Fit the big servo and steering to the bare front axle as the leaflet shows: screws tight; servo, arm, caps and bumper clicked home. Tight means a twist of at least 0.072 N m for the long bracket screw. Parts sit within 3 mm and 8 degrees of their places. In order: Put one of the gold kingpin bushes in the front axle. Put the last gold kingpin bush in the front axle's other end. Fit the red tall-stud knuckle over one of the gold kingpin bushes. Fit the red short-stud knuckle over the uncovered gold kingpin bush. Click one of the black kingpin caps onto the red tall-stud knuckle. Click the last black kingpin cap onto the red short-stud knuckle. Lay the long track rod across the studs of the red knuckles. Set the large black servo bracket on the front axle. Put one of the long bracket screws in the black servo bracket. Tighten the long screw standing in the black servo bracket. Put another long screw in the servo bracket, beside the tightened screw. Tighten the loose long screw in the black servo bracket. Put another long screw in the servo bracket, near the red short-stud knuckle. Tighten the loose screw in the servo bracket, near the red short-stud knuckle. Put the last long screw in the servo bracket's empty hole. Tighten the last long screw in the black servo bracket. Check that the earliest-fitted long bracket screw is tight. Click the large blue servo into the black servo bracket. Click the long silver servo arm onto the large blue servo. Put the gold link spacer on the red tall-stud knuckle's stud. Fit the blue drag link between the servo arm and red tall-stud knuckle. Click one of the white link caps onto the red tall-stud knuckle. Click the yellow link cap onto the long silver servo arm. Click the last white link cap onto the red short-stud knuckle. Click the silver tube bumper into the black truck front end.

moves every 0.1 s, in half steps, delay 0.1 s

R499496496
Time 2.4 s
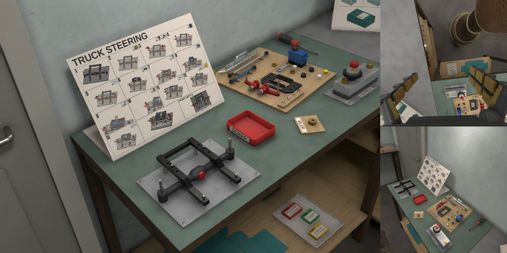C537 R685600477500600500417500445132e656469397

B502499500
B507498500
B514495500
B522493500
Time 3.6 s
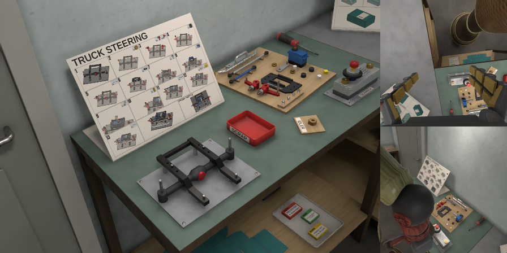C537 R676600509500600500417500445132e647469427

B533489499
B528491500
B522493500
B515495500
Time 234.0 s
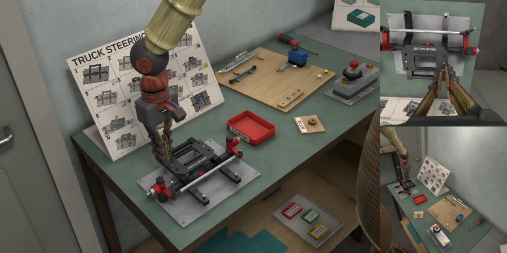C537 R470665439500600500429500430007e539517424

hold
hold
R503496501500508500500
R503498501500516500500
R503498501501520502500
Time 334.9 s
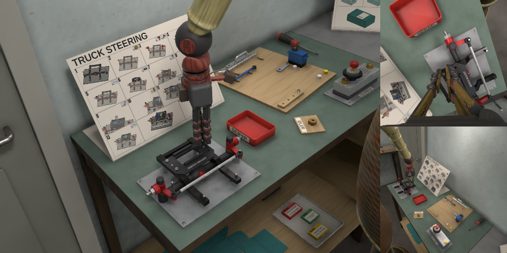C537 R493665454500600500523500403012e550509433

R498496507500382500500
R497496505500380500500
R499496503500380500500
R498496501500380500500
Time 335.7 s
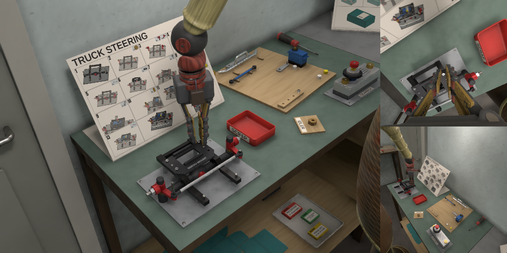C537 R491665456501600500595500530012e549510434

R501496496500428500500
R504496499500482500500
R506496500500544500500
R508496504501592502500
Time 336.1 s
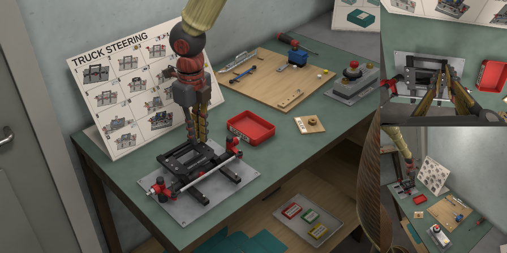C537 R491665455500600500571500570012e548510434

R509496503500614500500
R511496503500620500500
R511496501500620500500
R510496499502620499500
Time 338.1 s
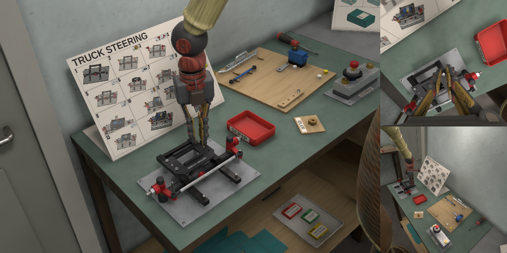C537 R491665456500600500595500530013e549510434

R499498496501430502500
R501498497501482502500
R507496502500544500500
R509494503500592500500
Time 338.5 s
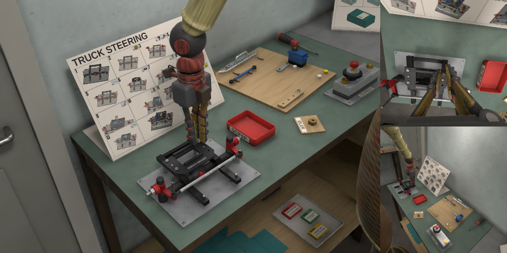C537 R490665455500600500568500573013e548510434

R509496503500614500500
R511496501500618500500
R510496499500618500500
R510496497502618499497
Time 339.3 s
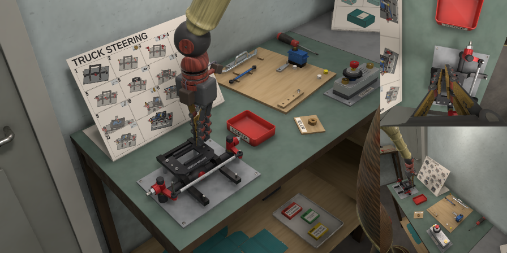C537 R493665455500600500570500429007e549509434

R505496494500572500500
R503496497500520500500
R501496502498456501500
R500496506498406501500
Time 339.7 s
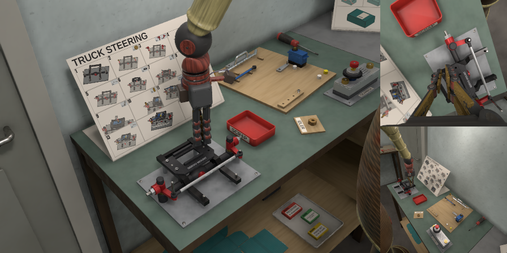C537 R493665454500600501525501403013e550509433

R500496506500384500500
R499496504500382500500
R496496501500382500500
R496496501500380500500
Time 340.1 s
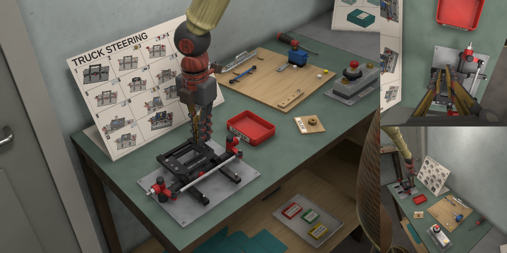C537 R493665456500600500584500447013e549509434

R496498499498380501500
R496496499498380501500
R496496499501380502500
R497496497501390502495
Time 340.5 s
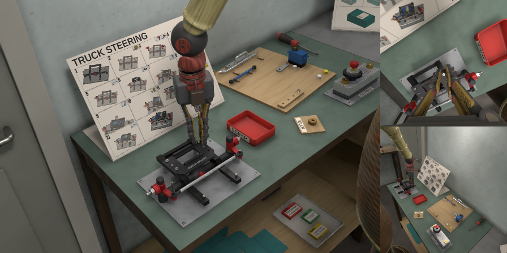C537 R491665456501600500595500530013e549510434

R501496496500430500500
R504496499500482500500
R505496503500544500500
R508496504500592500500
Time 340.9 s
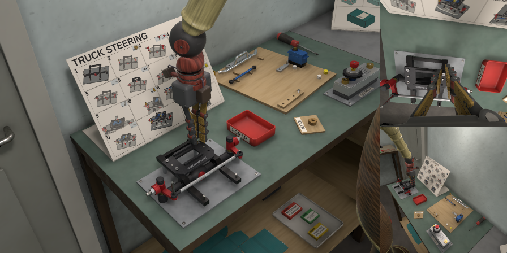C537 R490665455500600500568500573009e548510434

R509496503500614500500
R511496501500620500500
R510496499502620499500
R510496497502618499500
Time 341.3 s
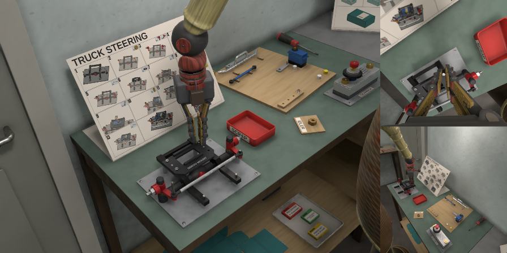C537 R491665456500600499600500507008e549510434

R510496497502618499500
R509496495500620500500
R508496493500620500500
R506496494500610500504
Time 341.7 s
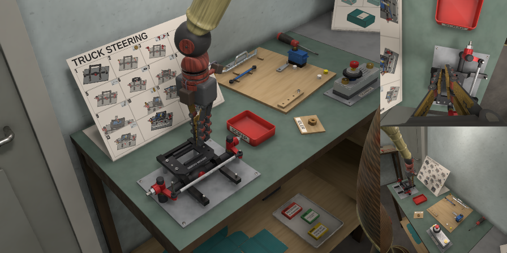C537 R493665455500600500570501428008e550509434

R505496494500570500500
R503496497498528501500
hold
hold
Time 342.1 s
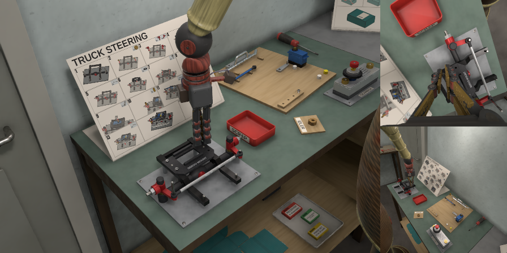C537 R493665454500600500524500403011e550509433

R502496499500500500500
hold
hold
hold
R503496503500452500500
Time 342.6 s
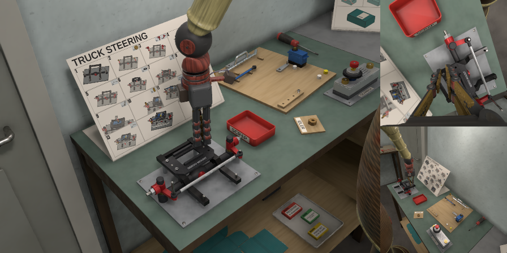C537 R493665454500600500523500403012e550509433

R502496506500402500500
R498496507500382500500
R497496505500380500500
R497496503500380500500
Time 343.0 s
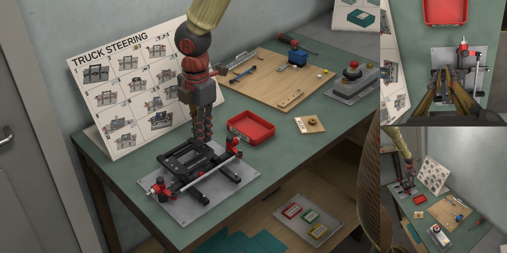C537 R493665456500600500578500438012e549509434

R496496501500380500500
R496496499500382500500
R497496497498382501500
R497496497498380501500
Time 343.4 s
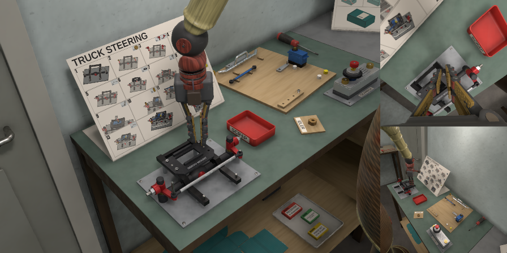C537 R491665456501600500600499509012e549510434

R497496497499388503495
R499498498501430502500
R504498499500482500500
R506496500500544500500
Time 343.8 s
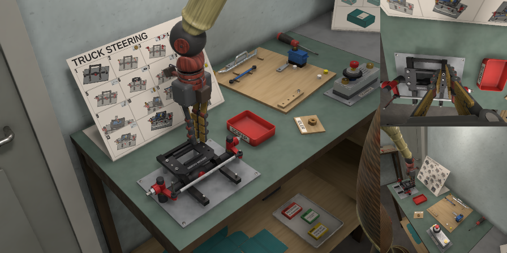C537 R490665455500600500568500573012e548510434

R507496502500592500500
R509496503500614500500
R511496501502618499500
R510496499502620499500
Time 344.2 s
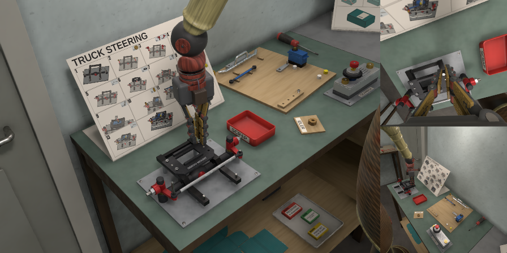C537 R491665456500600499596500529008e549510434

R510496497500620500500
R510496497500620500500
R509496495499618498500
R506496494499618498500
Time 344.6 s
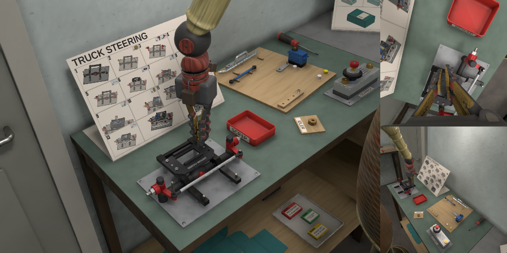C537 R493665455500600500577501436008e549509434

R506496492500612500505
R505496494500572500500
R503496497500520500500
R501494502500456500500
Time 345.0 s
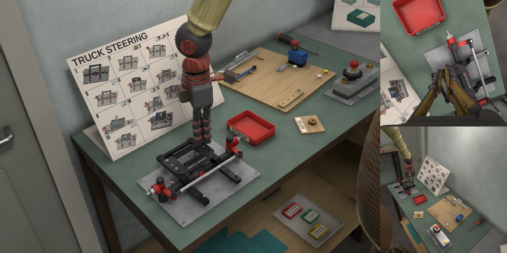C537 R493665455500600500525500403008e549509433

R499494504498408501500
R500496506498384501500
R499498504500380500500
R497498503500380500500
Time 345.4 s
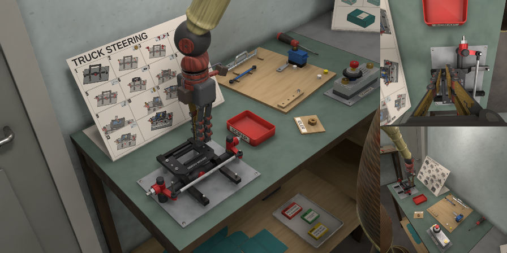C537 R493665455500600500571500430013e549509434

R496496501500382500500
R496496501500382500500
R496496499501380502500
R497496497499380503500
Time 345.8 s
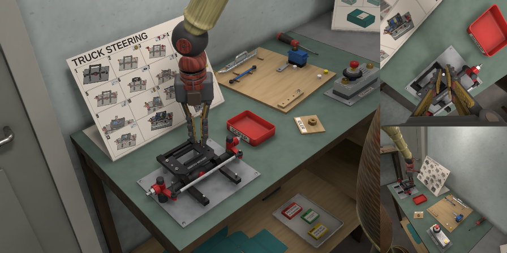C537 R491665456501600500600499509013e549510434

R497496497498388501495
R499496498500430500500
R502496499500482500500
R506496500500544500500
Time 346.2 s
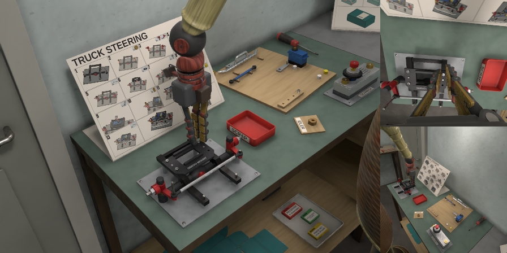C537 R490665456500600500568500573013e548510434

R509496501500592500500
R511496501502614499500
R511496501502618499500
R510496499500618500497
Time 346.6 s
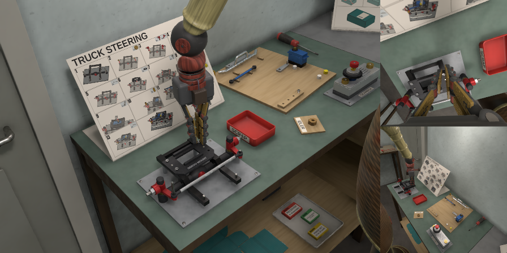C537 R491665456500600500596500528008e549510434

R510496497500620500500
R509496495500620500500
R508496493500620500500
R506496492500618500500
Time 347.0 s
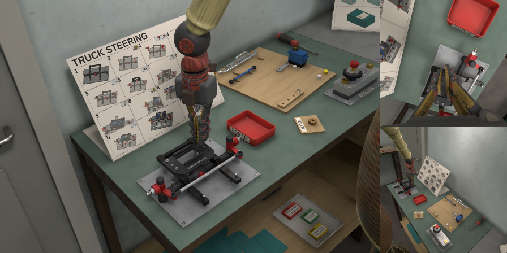C537 R493665456500600500584500445007e549509434

R504496492499610498505
R503496495500572500500
R501494497500528500500
R502488499
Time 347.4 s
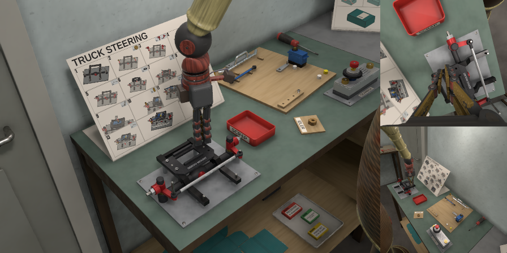C537 R493665455500600501525501403007e549509433

R502480499498506501500
R499482498498544501500
R495490497500584500500
R493498498500604500500
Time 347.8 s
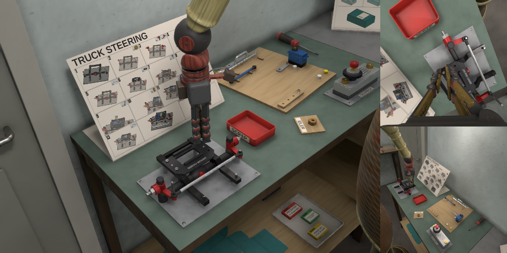C537 R493662454500600500511500401012e550507433

R492498500500610500500
R495496506500610500500
R499496509500602500500
R502496506500566500500
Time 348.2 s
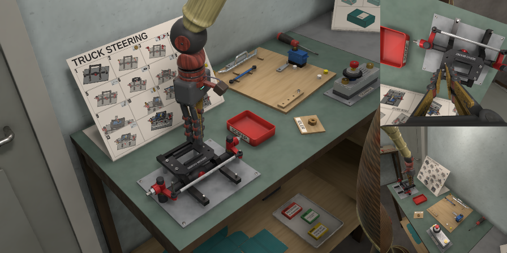C537 R491663455500600500438500422012e549508433

hold
hold
hold
hold
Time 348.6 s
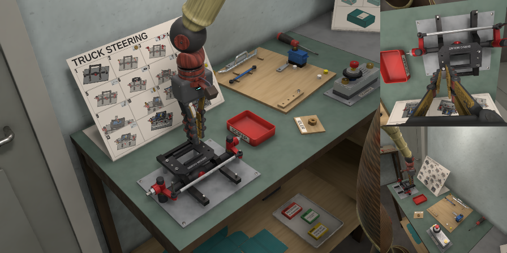C537 R491663455500600500418500443012e549508434

R502500499
R502504499
R502508499
R504508499
R504506499
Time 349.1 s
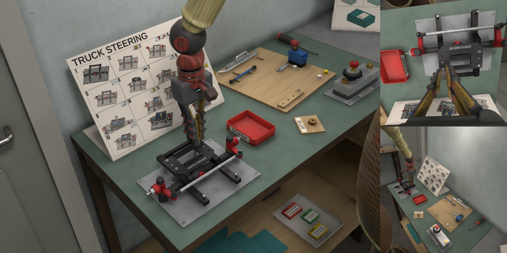C537 R490664455500600500418500443012e549510434

R504502499501494502500
R501498497501458502500
R501496496500426500495
R501496497500442500500
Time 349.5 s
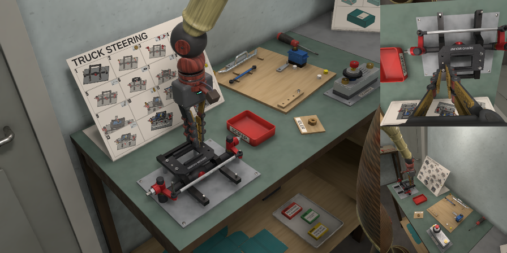C537 R490665455500600500426500433012e548510434

hold
hold
R502496499500508500500
R504496501500544500500
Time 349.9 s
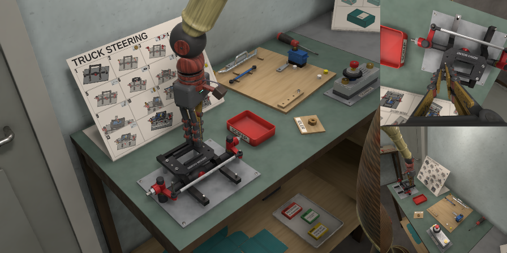C537 R490665455500600500445500417009e548510434

R505496503500582500500
R507496502502602499500
R507496502502600499505
R504496501500566500500
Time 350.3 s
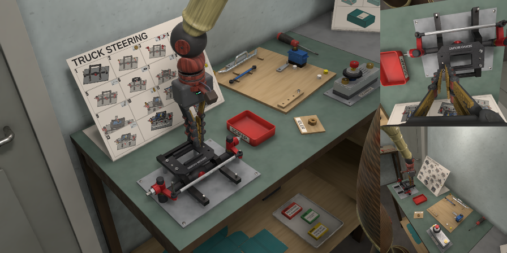C537 R491665455500600500412500453008e548510434

R502496499501518502500
R499496498501460502500
R497496497500416500500
R496496495500396500500
